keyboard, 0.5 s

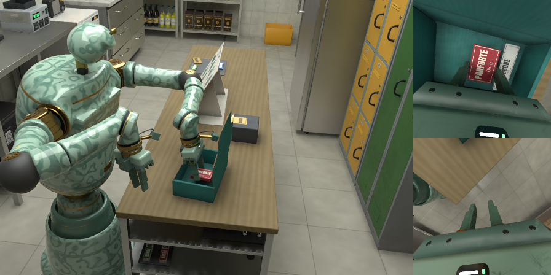R -172 714 885, 16 99 -4, 80 -16 -58, 26. L 4 818 1097, 24 97 -7, -25 0 -97, 55. Base. Camera 858, 2 52 85, 100 -4 0

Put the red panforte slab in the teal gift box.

L> d2 f20 s1 z15
